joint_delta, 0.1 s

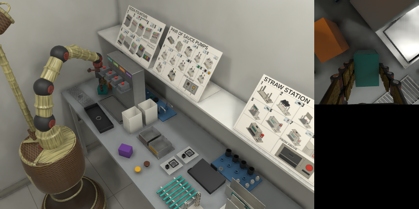R joints -29 21 27 80 -1 52 68, 585 302 60, 0 -1 -100, -63 -78 1, 53. Torso joints 151. Base. Camera -141 -1387 1398, 46 60 -65, 79 -62 -2

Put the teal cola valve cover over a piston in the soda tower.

R500496497500500507499495 B500500500
